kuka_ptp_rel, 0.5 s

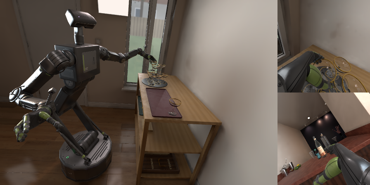R joints -41 25 38 129 131 41 -29, 314 -572 1032, 95 -30 -12, -23 -89 40, 96, tips 15 -12 123, 21 106 124, 4 106 125, -13 107 122, -28 104 102. L joints 35 68 28 38 69 -64 16, 439 789 1066, 70 -37 -62, -47 -88 0, 82, tips 14 1 125, 21 -99 126, 4 -93 125, -12 -93 122, -28 -104 103. Torso joints 427. Base. Camera 729 -840 1386, -24 88 -42, 95 30 9

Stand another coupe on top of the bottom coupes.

L: PTP_REL {A1 -1.50, A2 -0.32, A3 0.95, A4 1.60, A5 -0.17, A6 -0.07, A7 1.12}
L: GRIP(67.4)
